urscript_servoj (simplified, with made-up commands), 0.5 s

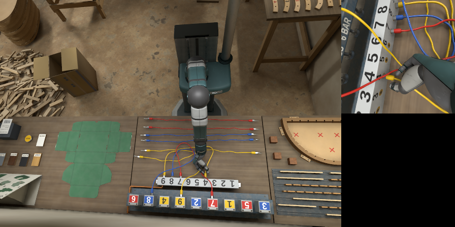R joints -3 50 120 -26 126, 598 47 35, 72 53 -45, 0 -65 -76, 13, tips 15 28 124, 15 68 124, 6 43 75. Torso joints 700. Base. Camera 755 30 1388, -37 -14 -92, -5 99 -14
servoj([-0.0529, 0.8737, 2.1031, -0.4466, 2.1916])
rq_move(220)
set_thumb([0.015, 0.028, 0.124])
set_index([0.015, 0.068, 0.124])
set_middle([0.006, 0.043, 0.075])
set_torso([0.700])
set_base([0.000, 0.000, 0.0000])

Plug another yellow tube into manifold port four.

servoj([0.0037, 0.7344, 2.2363, -0.4488, 2.1433])
rq_move(219)
set_index([0.015, 0.068, 0.125])
set_base([0.000, 0.000, -0.0001])
